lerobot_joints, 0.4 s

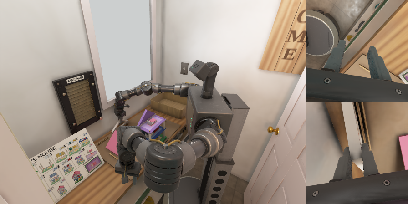R joints 92 12 -131 37 -61 27 -114, 714 -313 101, 10 -6 -99, -85 51 -12, 18. L joints 126 51 -127 120 -72 15 58, 449 368 241, 0 0 -100, 99 -10 0, 40. Torso joints 761. Base. Camera 288 805 924, 9 -87 -48, -100 -9 -1
{"right_j1.pos": 92.3, "right_j2.pos": 11.5, "right_j3.pos": -131.5, "right_j4.pos": 37.2, "right_j5.pos": -60.5, "right_j6.pos": 27.2, "right_j7.pos": -114.4, "right_grip.pos": 16, "left_j1.pos": 126.5, "left_j2.pos": 50.7, "left_j3.pos": -127.5, "left_j4.pos": 119.8, "left_j5.pos": -72.0, "left_j6.pos": 15.2, "left_j7.pos": 58.3, "left_grip.pos": 36, "t1.pos": 760.9, "forward.pos": 0.0, "left.pos": 0.0, "turn_left.pos": 0.0}

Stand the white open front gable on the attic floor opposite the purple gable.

{"right_j1.pos": 94.6, "right_j2.pos": 12.2, "right_j3.pos": -130.9, "right_j4.pos": 39.3, "right_j5.pos": -62.1, "right_j6.pos": 27.1, "right_j7.pos": -114.3, "right_grip.pos": 8, "left_j1.pos": 126.5, "left_j2.pos": 50.7, "left_j3.pos": -127.5, "left_j4.pos": 119.9, "left_j5.pos": -72.0, "left_j6.pos": 15.2, "left_j7.pos": 58.3, "left_grip.pos": 36, "t1.pos": 761.0, "forward.pos": 0.0, "left.pos": 0.0, "turn_left.pos": 0.0}
